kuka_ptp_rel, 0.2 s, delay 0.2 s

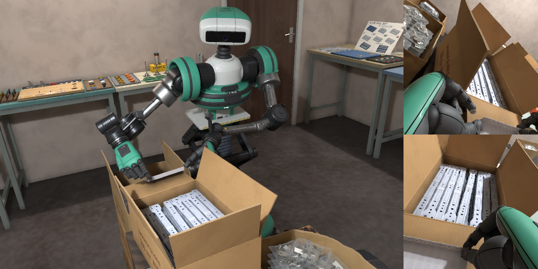R joints 1 52 41 96 79 -81 0, 450 -513 929, 9 41 -91, 99 -14 3, 0, tips 16 43 124, 17 54 125, 6 45 63, -11 43 56, -22 41 51. L joints 57 -11 -82 81 -18 -47 154, 446 -361 923, 15 -97 -21, -98 -18 11, 5, tips 15 -33 124, 15 -62 125, 7 -44 74, -10 -40 66, -22 -40 59. Torso joints 211. Base. Camera 1391 -742 1483, -83 38 -40, 44 90 -5

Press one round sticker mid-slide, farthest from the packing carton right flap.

R: PTP_REL {A1 -0.68, A2 -0.83, A3 0.11, A4 2.41, A5 -0.65, A6 0.02, A7 1.61}
L: PTP_REL {A1 0.00, A2 -0.05, A3 -0.01, A4 -0.07, A5 0.00, A6 0.01, A7 0.00}
L: GRIP(4.7)
